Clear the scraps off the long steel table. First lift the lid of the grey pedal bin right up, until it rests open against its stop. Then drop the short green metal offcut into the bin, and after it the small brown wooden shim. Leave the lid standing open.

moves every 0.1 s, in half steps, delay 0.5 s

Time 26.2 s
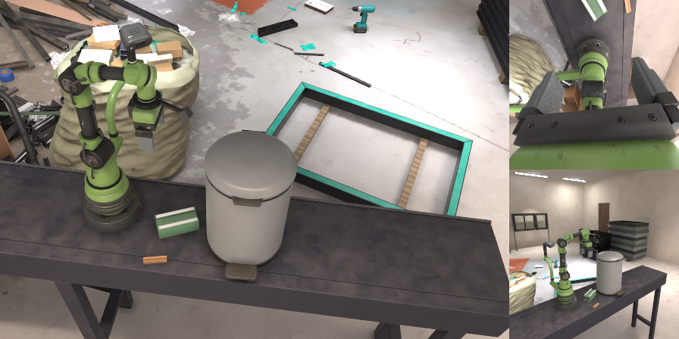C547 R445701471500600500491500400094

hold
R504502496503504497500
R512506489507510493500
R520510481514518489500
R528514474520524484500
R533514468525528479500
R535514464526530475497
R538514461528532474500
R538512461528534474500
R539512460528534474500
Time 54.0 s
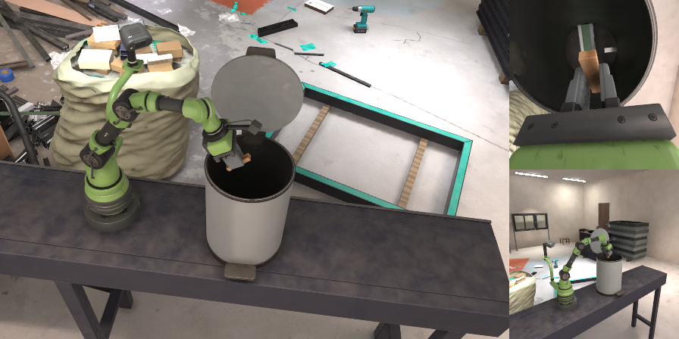C547 R504710458548588497501496400017

hold
hold
R500500500500500500540
R500500500500500500540
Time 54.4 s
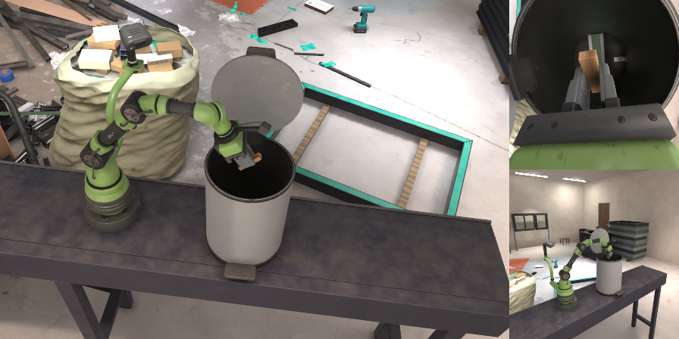C547 R510714463551586500501500400017

R500500500500500500540
R500500500500500500521
hold
hold
R490494498
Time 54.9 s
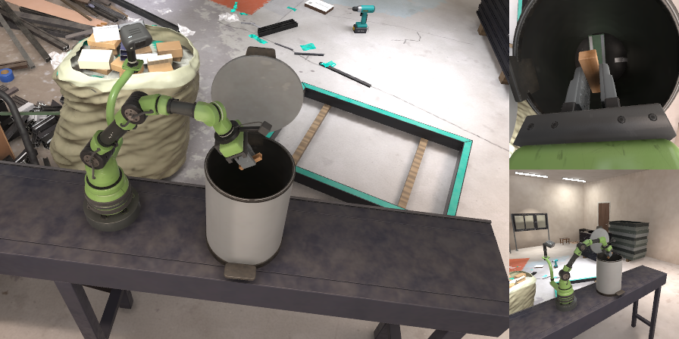C547 R510714463551586501501500400022

R477482497
R456464495
R438448493
R420434491
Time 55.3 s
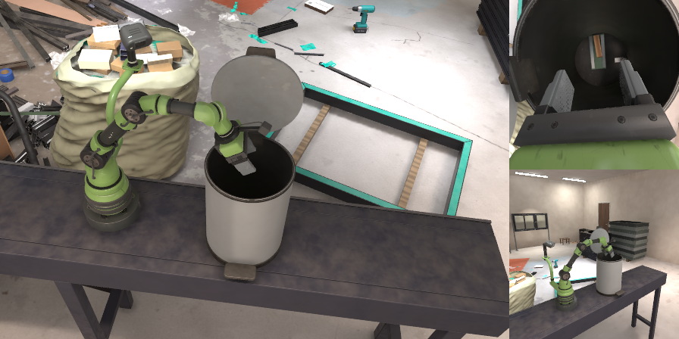C547 R510714463551586501501500400065

R404422489499500501500
R397416490
R396416489
R404422492
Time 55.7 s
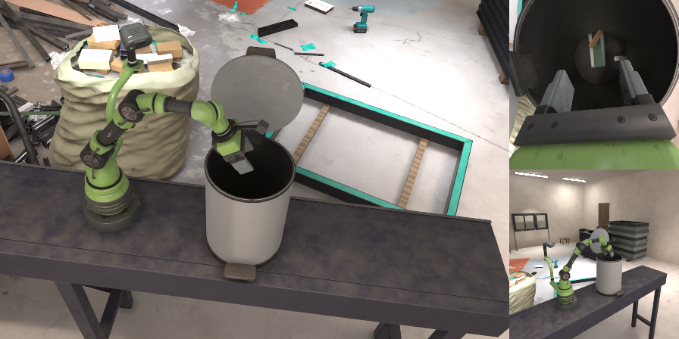C547 R508712463551586501501500400065

R415432492
R435448495
R460468496
hold
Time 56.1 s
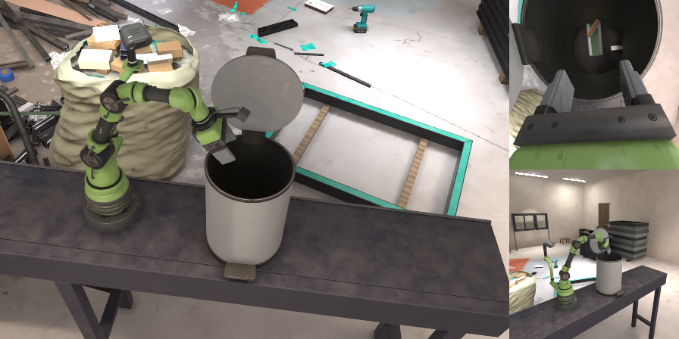C547 R494701461551586500501500400065

R493494498
hold
hold
hold
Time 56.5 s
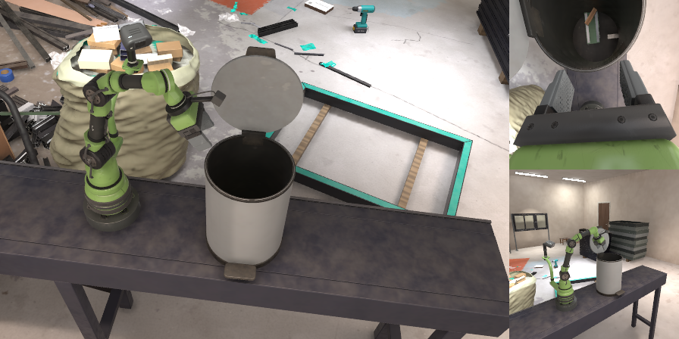C547 R481690460551586500501500400065

hold
hold
hold
hold
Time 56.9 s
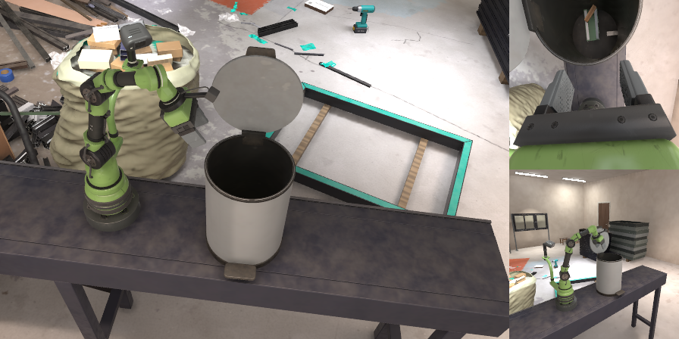C547 R478688460551586500501500400065

hold
hold
hold
hold
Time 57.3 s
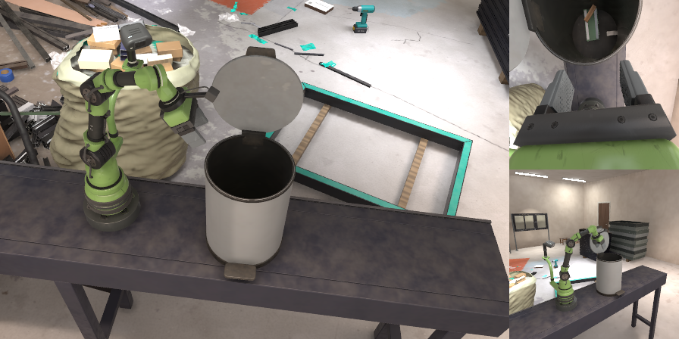C547 R478687460551586500501499400065

hold
hold
hold
hold
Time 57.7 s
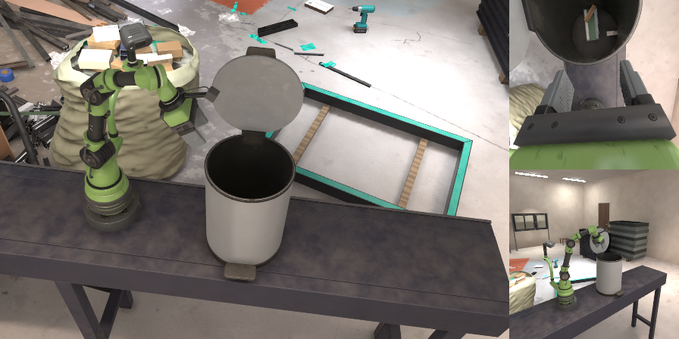C547 R478687460551586500501499400065

done
